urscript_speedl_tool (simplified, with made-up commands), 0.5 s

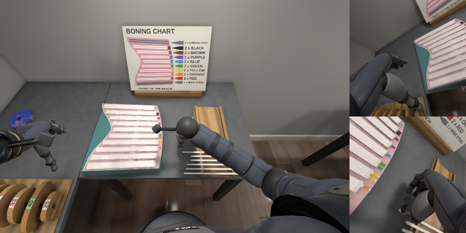R 24 651 344, -1 98 -21, 1 21 98, 1, tips 17 35 106, 19 59 108, 6 44 74, -10 41 65, -22 39 59. L -338 434 211, 0 100 0, 22 0 -98, 96, tips 15 12 123, 21 -106 124, 4 -106 125, -13 -107 122, -28 -104 102. Base. Head -13 53. Camera 1468, 0 80 60, 100 0 0

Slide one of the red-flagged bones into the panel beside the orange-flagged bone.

right: speedl(in_tool([-0.215, -0.037, 0.033, -0.16, 0.00, 0.00]), a=5)
right: rq_move(251)
right: set_thumb([0.000, 0.000, 0.000])
right: set_index([0.000, 0.000, 0.000])
right: set_middle([0.000, 0.000, 0.000])
right: set_ring([0.000, 0.000, 0.000])
right: set_little([0.000, 0.000, 0.000])
left: speedl(in_tool([0.000, 0.000, 0.000, 0.00, 0.00, 0.00]), a=5)
left: rq_move(0)
left: set_thumb([0.000, 0.000, 0.000])
left: set_index([0.000, 0.000, 0.000])
left: set_middle([0.000, 0.000, 0.000])
left: set_ring([0.000, 0.000, 0.000])
left: set_little([0.000, 0.000, 0.000])
set_base([0.000, 0.000, 0.000])
set_head([0.00, 0.00])
